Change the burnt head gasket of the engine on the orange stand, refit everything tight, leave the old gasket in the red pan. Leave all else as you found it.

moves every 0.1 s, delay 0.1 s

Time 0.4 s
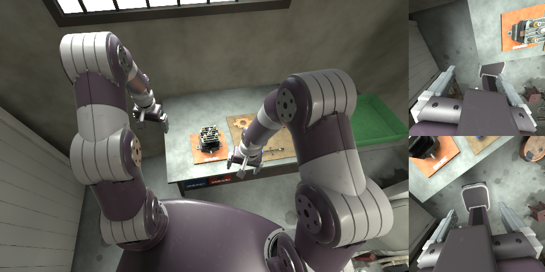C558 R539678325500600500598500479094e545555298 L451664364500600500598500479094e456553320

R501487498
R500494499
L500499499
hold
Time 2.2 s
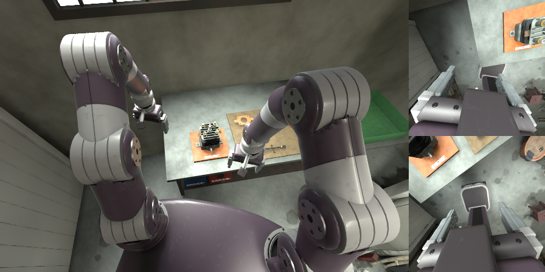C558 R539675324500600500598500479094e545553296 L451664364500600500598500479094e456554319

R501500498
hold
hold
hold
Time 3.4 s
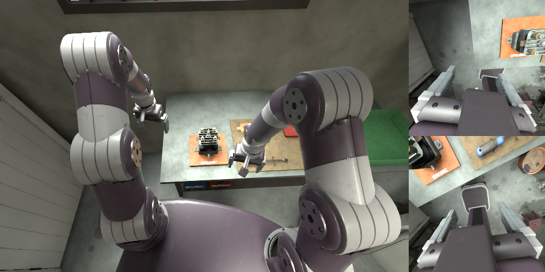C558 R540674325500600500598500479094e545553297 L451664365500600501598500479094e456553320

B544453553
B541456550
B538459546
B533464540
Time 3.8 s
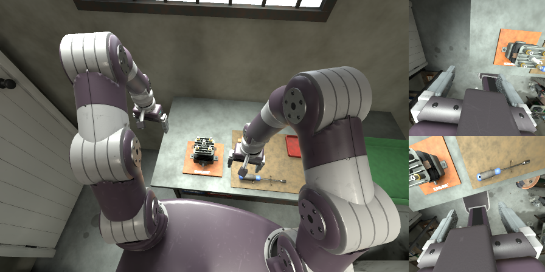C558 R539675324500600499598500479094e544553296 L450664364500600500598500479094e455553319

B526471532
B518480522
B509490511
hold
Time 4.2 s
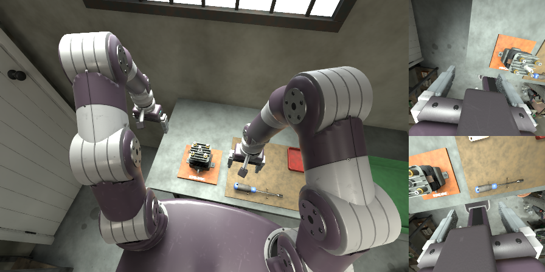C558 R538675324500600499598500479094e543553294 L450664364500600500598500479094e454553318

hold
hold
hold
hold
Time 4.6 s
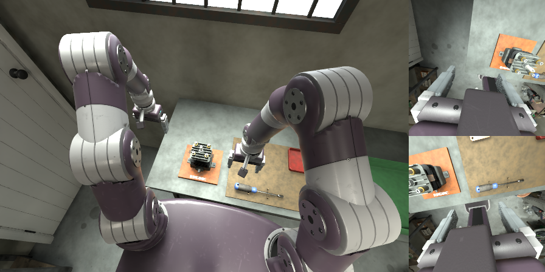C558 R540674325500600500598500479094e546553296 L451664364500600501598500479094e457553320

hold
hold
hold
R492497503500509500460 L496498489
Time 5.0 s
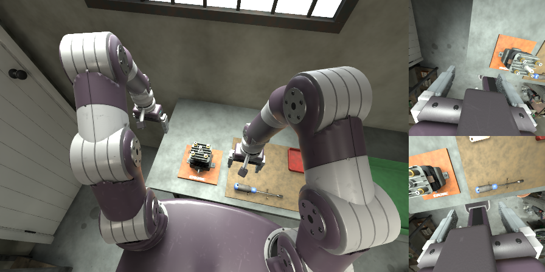C558 R539674324500600500598500479094e545553296 L451664364500600500598500479094e456553320

R484494509500520500460 L493498479
R475491516500532500462 L489497467
R468489520500541500500 L485495458
R463488523501546500500 L483495453
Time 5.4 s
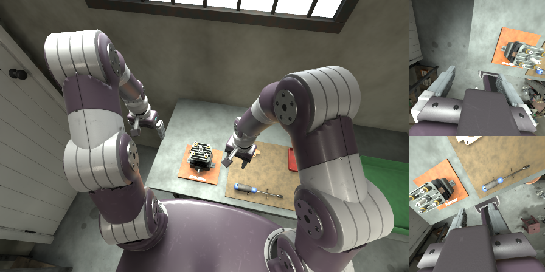C558 R529671331501600499580499439050e540554296 L446663352500600501598500479094e453549312

R462488524501548501500 L484495454
R462488523501548501500 L487496463
R463488524501547501500 L491497475
R464489524500547501500 L496498486
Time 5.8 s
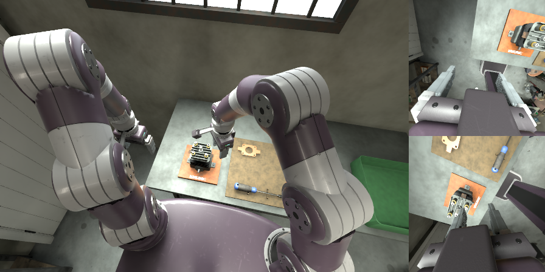C558 R513666342501600500520500402050e532557299 L440662337500600501598500479094e451544303

R467494522500547501500
R476508515501547500500
R486521508501545500500
R494525503501537501500
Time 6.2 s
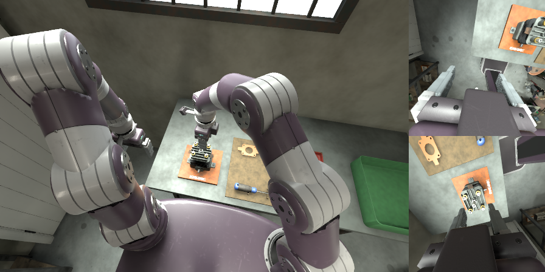C558 R501671349501600499447500415050e526564304 L440662335500600501598500479094e451544302

R500521500501526501500
R502512499501514501500
L501499498
hold
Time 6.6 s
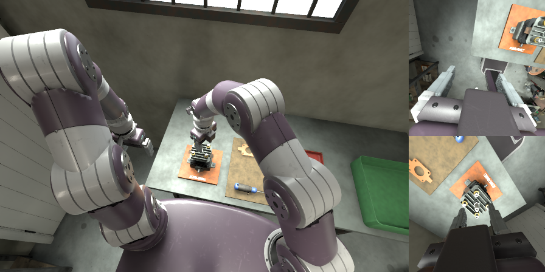C558 R501675349500600500432500426050e525568306 L440662335500600500598500479094e451544302

hold
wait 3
L502498498
hold
hold
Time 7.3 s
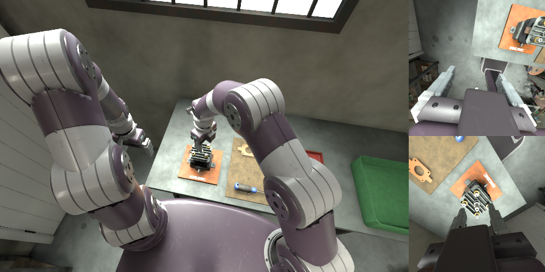C558 R501675349500600500433500426050e525568306 L440661335500600500598500479094e451544302

hold
R503508495500503500470
R505518492500505500500
R506526491500507500500
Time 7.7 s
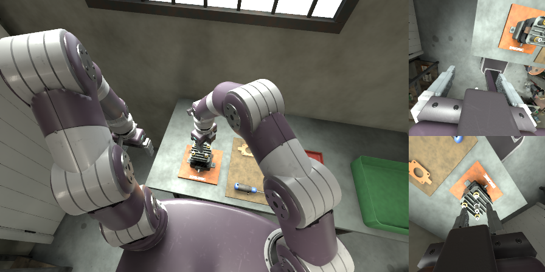C558 R502679348500600500430500429020e524569307 L440661335500600500598500479094e451544302

R507530491500507500500
R505526494501504500500
R502519497
R500509498
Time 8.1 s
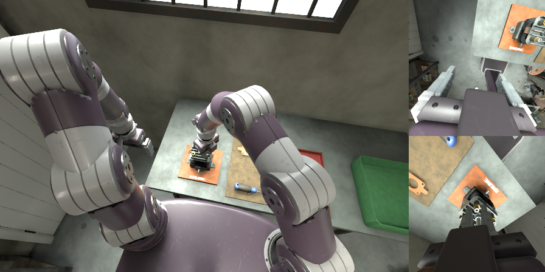C558 R504691346500600500426500433020e523576309 L440661335500600500598500479094e451544302

hold
hold
R501499499
hold
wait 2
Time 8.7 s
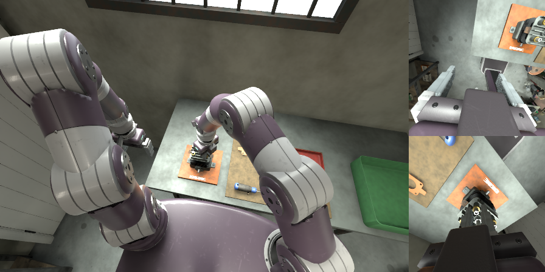C558 R504691346500600500426500433020e523576310 L440661335500600500598500479094e451544302

R501499499
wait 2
R501499499500477500480
R501499499500454500500
R500499499500445500500
R500499499500445500500
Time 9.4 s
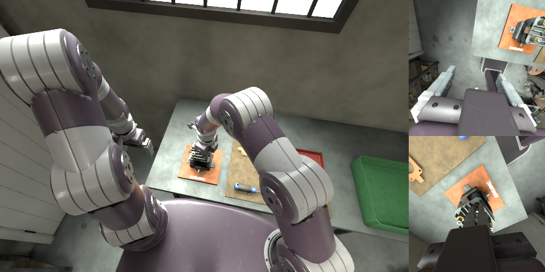C558 R504691346500600500461500408009e523576310 L440661335500600500598500479094e451544302

R500499499500444500500
R500499499500444500500
R500499499500444500500
R500499499500445500500
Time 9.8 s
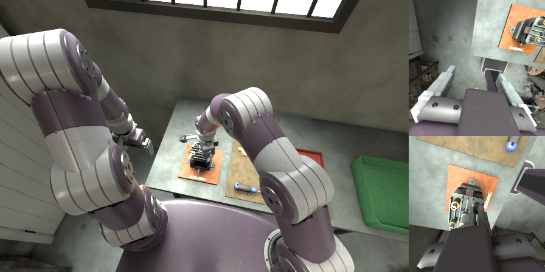C558 R504691346500600500542500409009e523576310 L440661335500600500598500479094e451544302

R500499499500445500500
R500499500500445500500
R500499500500444500500
R500499500500445500500
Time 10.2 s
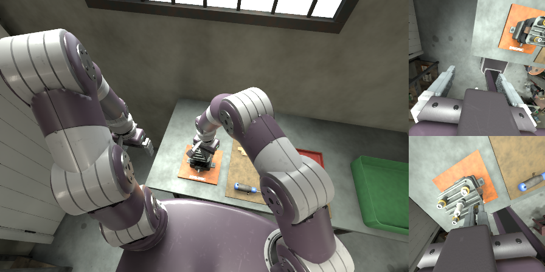C558 R504691346500600500595500470009e523576310 L440661335500600500598500479094e451544302

R500499500500445501500
R500499500500444501500
R500499500501445500500
R499499500501444500500
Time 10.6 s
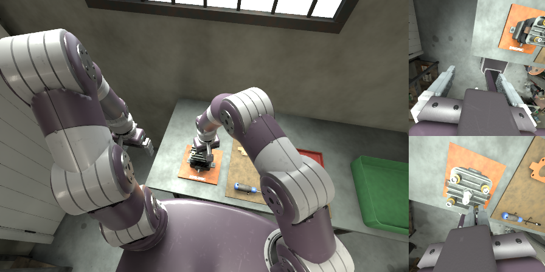C558 R504691346500600499587500550009e523576310 L440661335500600500598500479094e451544302

R499499500501444500500
R499499500500445500500
R499499499500445500500
R499499499500445501500
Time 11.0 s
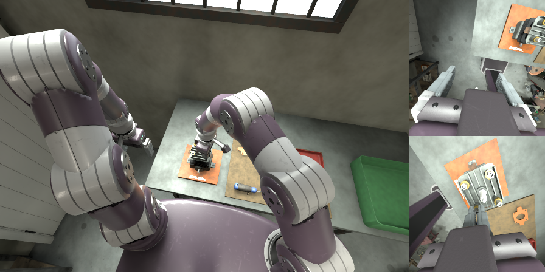C558 R504691346501600499521501598009e523576310 L440661335500600500598500479094e451544302

R499499499500444501500
R499499499500444501500
R499499499500444501500
R499499499500445501500
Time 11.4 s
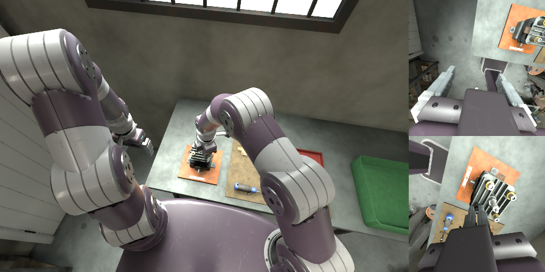C558 R504691346501600499442501581009e523576309 L440661335500600500598500479094e451544302

R499499499500445500500
R499499499500445500500
R500499499500444501500
R500499498500448501500
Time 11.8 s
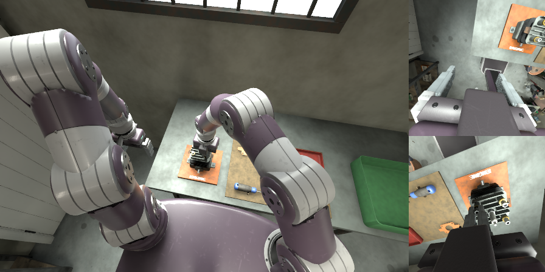C558 R504691346501600500401501512009e523576309 L440661335500600500598500479094e451544302

R500499498500468500500
R500499498500488500500
hold
hold
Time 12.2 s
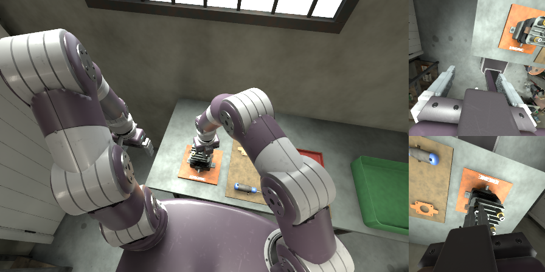C558 R504691346500600500404500472009e523576309 L440661335500600500598500479094e451544302

R500499498500525500510
R500499498500549500508
R500499499500558500500
R501499500500559500500
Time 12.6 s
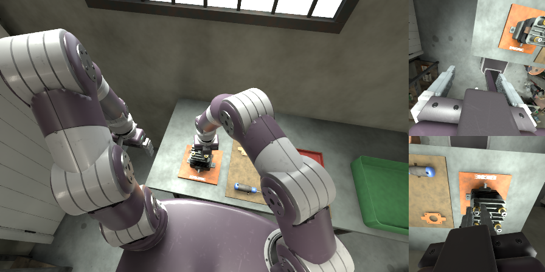C558 R504691346500600500402500518017e523576309 L440661335500600500598500479094e451544302

R501500499500559500500
R501499499501558500500
R501499499501558500500
R501499499500558500500
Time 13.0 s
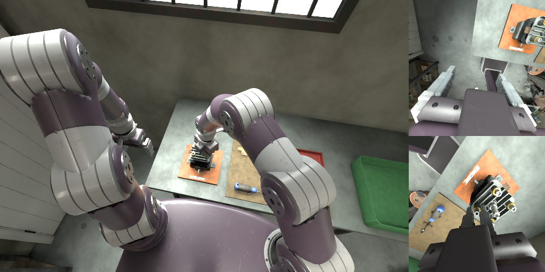C558 R504691346500600500451500587017e523576309 L440661335500600500598500479094e451544302

R501499498499558500500e499499503 Le500500499
R500499499500558500500
R500500499500558500500
R501500498500558500500
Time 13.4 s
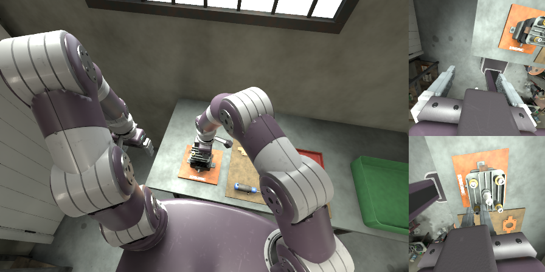C558 R504691346500600500534500594017e523576310 L440662335500600500598500479094e451544302

R501499499500559500500
R501499499500558501500
R501499499500559501500
R501499499500558500500
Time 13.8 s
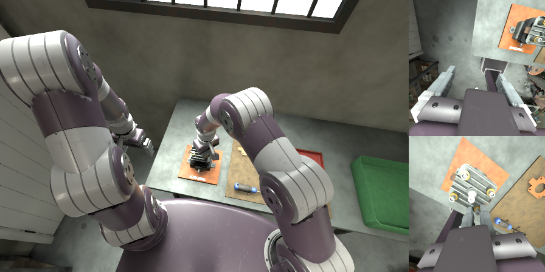C558 R504691346500600500597500523017e523576310 L440662335500600500598500479094e451544302

R501499499500558500500
R501499498500558500500
R501499498500558500500
R500499499500558500500
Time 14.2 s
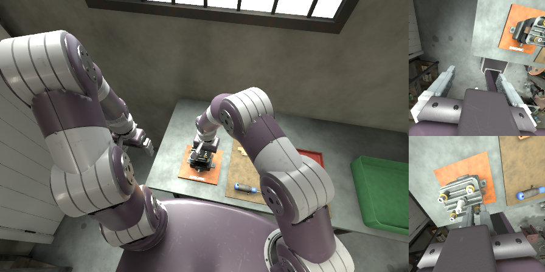C558 R504691346500600500586500449017e523576310 L440662335500600500598500479094e451544302

R500499499500558500500
R501499499501558500500
R501499499501559500500
R500499499500554501500
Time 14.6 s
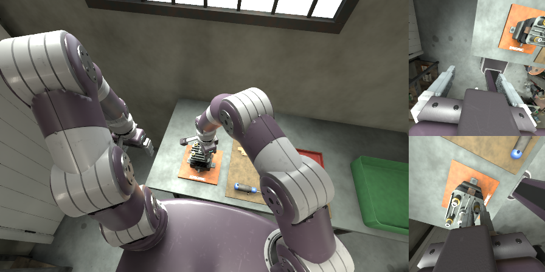C558 R504691346500600500516500401017e523576309 L440662335500600500598500479094e451544302

R501499499500534501500
R501499499500512500500
hold
hold
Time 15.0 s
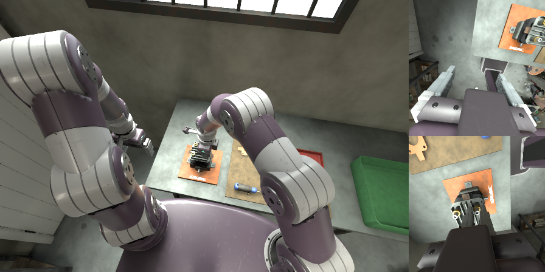C558 R504691346500600500475500403017e523576310 L440662335500600500598500479094e451544302

R501499499501475500483
R501499499501451500500
R501499499500443500500
R500499499500442500500
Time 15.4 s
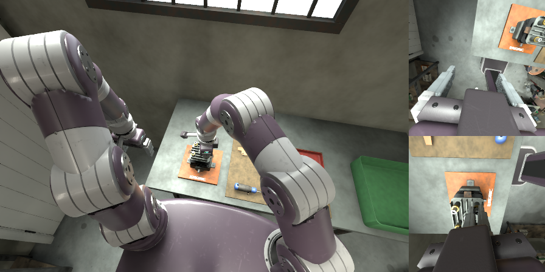C558 R504691346500600500521500402009e523576310 L440662335500600500598500479094e451544302

R500499499500442500500
R500499499500442500500
R500499500500441500500
R500499500500442500500
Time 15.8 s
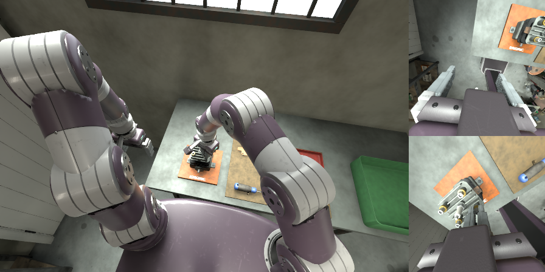C558 R504691346500600500589500453009e523576310 L440662335500600500598500479094e451544302

R500499500500442500500
R500499500501442500500
R500500500501442500500
R500500500500442500500
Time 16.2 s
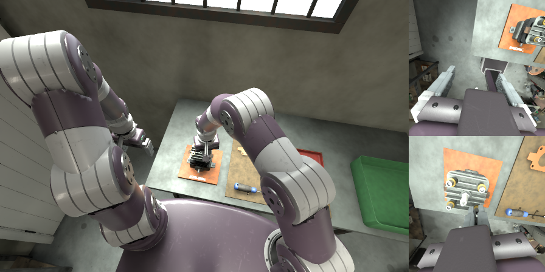C558 R504691346500600500593500538009e523576310 L440662335500600500598500479094e451544302

R500500500500442500500
R499500500501442500500
R499500499501442500500
R499500499500442501500
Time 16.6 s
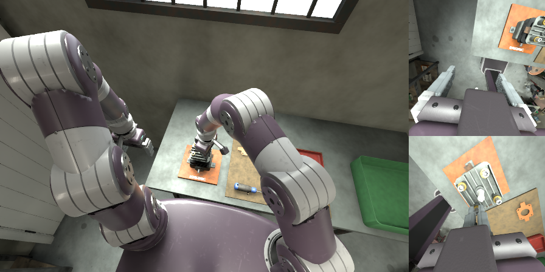C558 R504691346500600500530500595009e523577310 L440662335500600500598500479094e451544302

R499500499500442501500
R499500499501442500500
R499500499501442500500
R499500499500442500500
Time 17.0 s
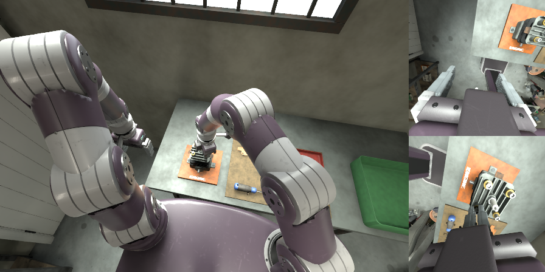C558 R504691346501600500447500585009e523577309 L440662335500600500598500479094e451544302

R499500499500442500500
R500500499500441501500
R500500499500441501500
R500500499500446500500
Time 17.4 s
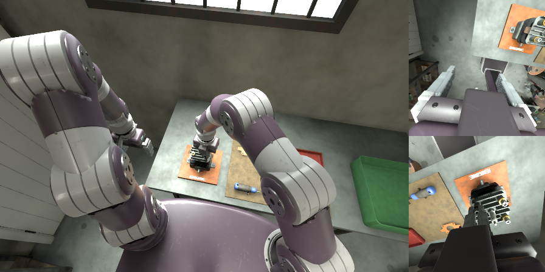C558 R504691346500600500401500514009e523577309 L440662335500600500598500479094e451544302

R500500499500466500500
hold
hold
hold
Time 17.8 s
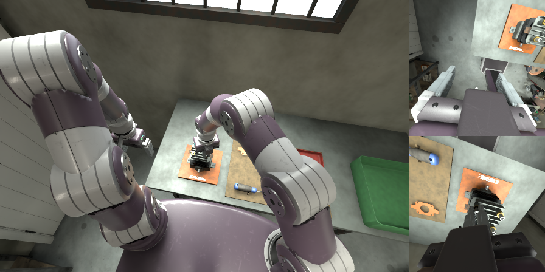C558 R504691346501600500404501473009e523577309 L440662335500600500598500479094e451544302

R501499499500500500500
hold
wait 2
R500499499500524501510
R500500499500549501508
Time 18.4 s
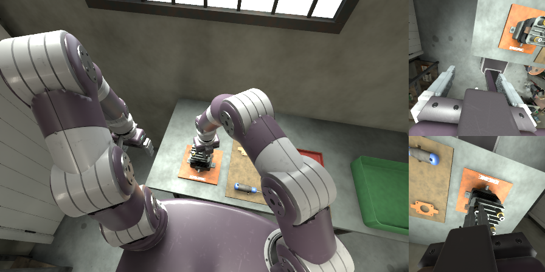C558 R504691346500600500401500486009e524577309 L440662335500600500598500479094e451544302

R500500499500558500500
R501500498500558499500
R501499498500558500500
R501499498500558500500
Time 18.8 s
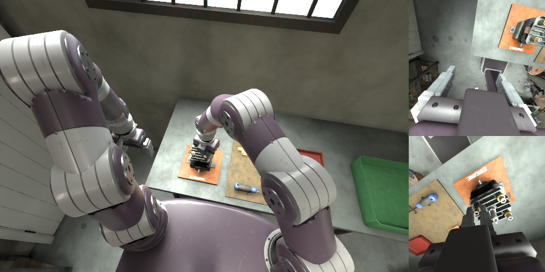C558 R504691346500600500426500567017e524577309 L440662335500600500598500479094e451544302

R501499499500558500500
R501499499500558500500
R501499499500558500500
R500499499500558500500
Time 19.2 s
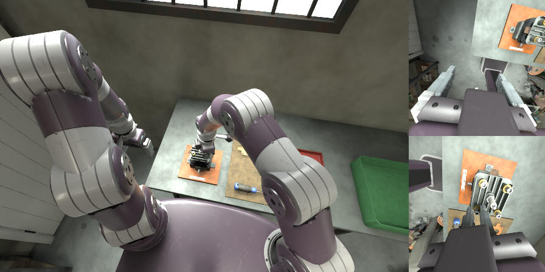C558 R504691346500600500503500600017e524577309 L440662335500600500598500479094e451544302

R500499499500559500500
R501499499500558500500
R501499499500558500500
R501499499500558500500
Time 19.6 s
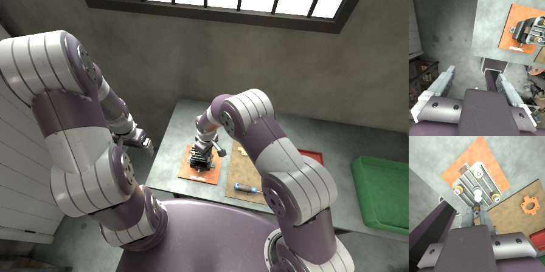C558 R504691346500600500579500562017e524577309 L440662335500600500598500479094e451544302

R501500498500558500500
R501500498500559500500
R500499499500558501500
R500499499500558501500
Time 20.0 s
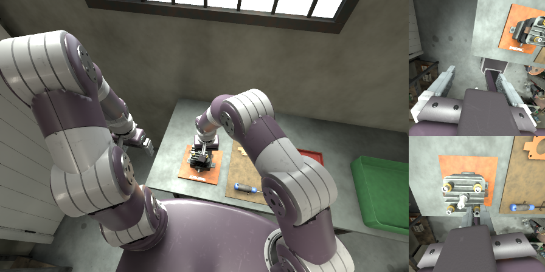C558 R504691346500600500598500479017e524577309 L440662335500600500598500479094e451544302

R501499499500558500500
R501499499500558500500
R501499499500558500500
R501499499500558500500
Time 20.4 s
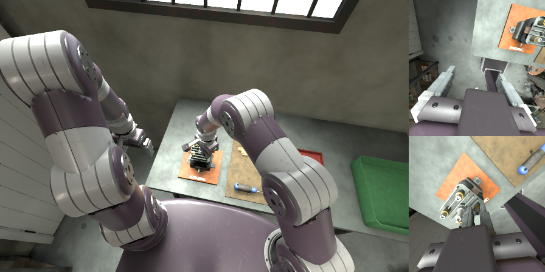C558 R504691346500600500547500412017e524577309 L440662335500600500598500479094e451544302

R501499499501558500500
R501499499501554500500
R501499498500534500500
R501499499500512500500
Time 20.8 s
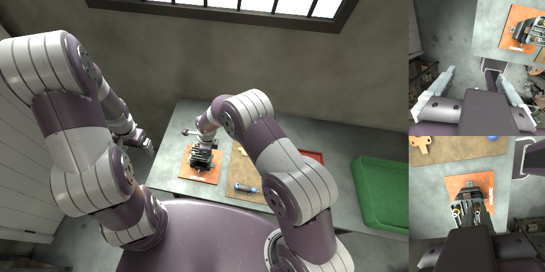C558 R504691346500600500477500403017e524577309 L440662335500600500598500479094e451544302

hold
hold
R500499498500476500483
R500499498500452500500
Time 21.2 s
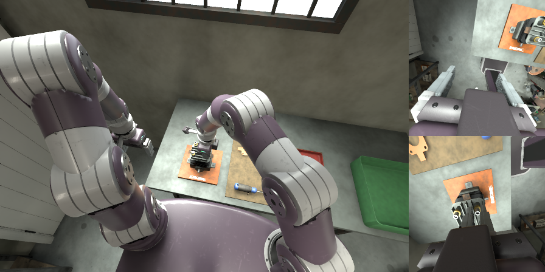C558 R504691346500600500499500400010e523577309 L440662335500600500598500479094e451544302

R501499499500442500500
R501499499500441500500
R501499499500442500500
R501499499500442500500
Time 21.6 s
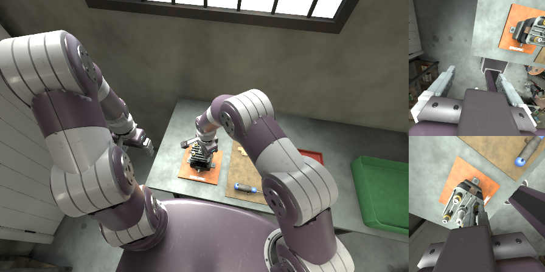C558 R504691346500600500569500427010e524577309 L440662335500600500598500479094e451544302

R501499499500442500500
R501499499500441500500
R501499499500441500500
R501499499500442500500
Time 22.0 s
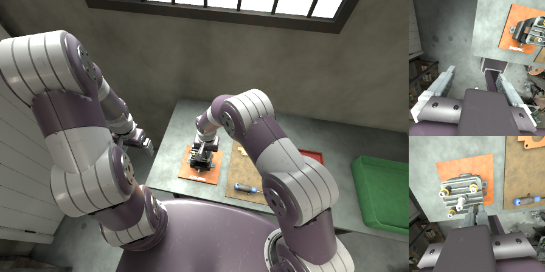C558 R504691346500600500600500506009e524577309 L440662335500600500598500479094e451544302

R501499499500442500500
R501499499500442500500
R501499499500442500500
R501499499500442500500
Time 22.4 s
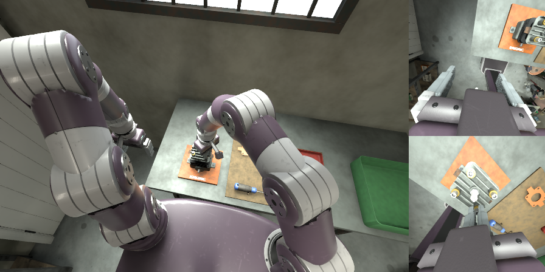C558 R504691346500600500559500580009e524577309 L440662335500600500598500479094e451544302

R501499499500442500500
R501499499500442500500
R501499499501442500500
R501499499501442500500
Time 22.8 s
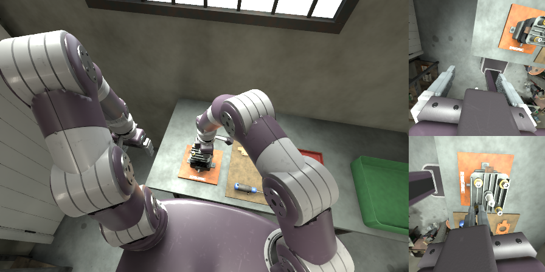C558 R504691346500600499477500597009e524577309 L440662335500600500598500479094e451544302

R501499499500441500500
R501499499500442500500
R501499499501442500500
R501499499501442500500
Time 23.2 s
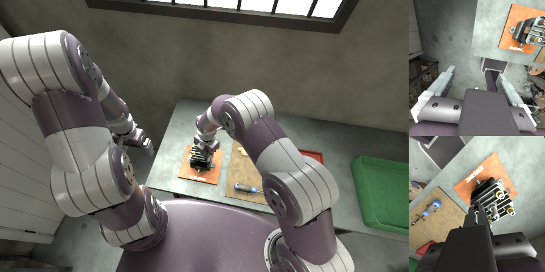C558 R504691346500600500410500544009e524577309 L440662335500600500598500479094e451544302

R501499499500442500500
R501499499500446500500
R501499499500466500500
hold
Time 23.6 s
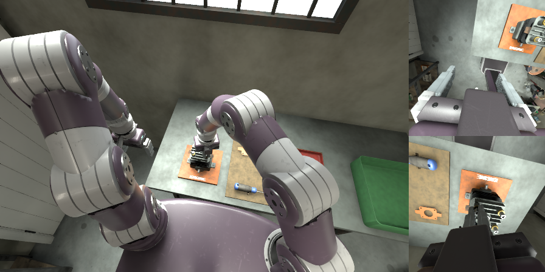C558 R504691346500600500403500474009e524577309 L440662335500600500598500479094e451544302

hold
R501499499501500500500
hold
hold
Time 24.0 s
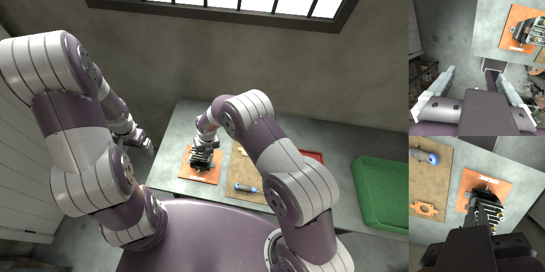C558 R504691346500600500404500472009e524577309 L440662335500600500598500479094e451544302

R501499499500524500510
R501499499500549500508
R501499499500558500500
R500499499500558500500
